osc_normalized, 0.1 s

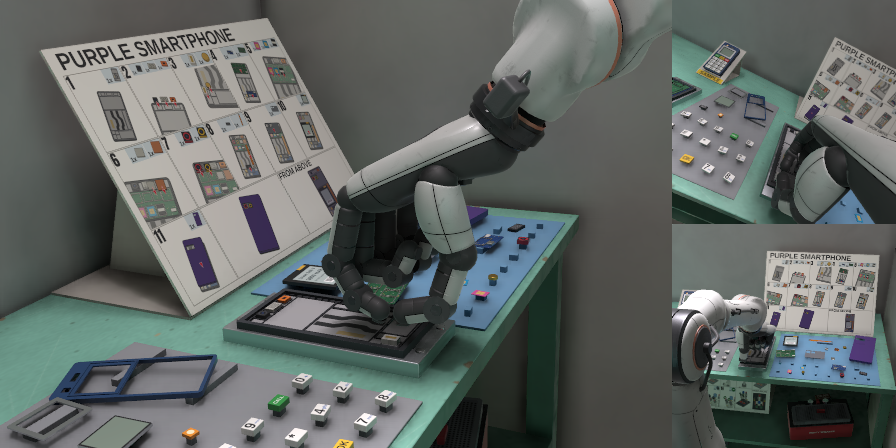R 562 63 797, 3 18 -98, 100 -5 2, 0, tips 24 52 155, 26 77 157, 9 61 105, -14 57 94, -30 55 85. Base. Camera 281 654 1098, 47 -83 -30, -88 -47 -5

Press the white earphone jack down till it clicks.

[-0.005, -0.017, -0.001, 0.000, 0.000, 0.000, 1.00, 0.000, 0.012, 0.001, -0.005, -0.008, 0.001, 0.000, 0.000, 0.000, 0.000, 0.000, 0.000, 0.000, 0.000, 0.000, 0.000, 0.000, 0.000]
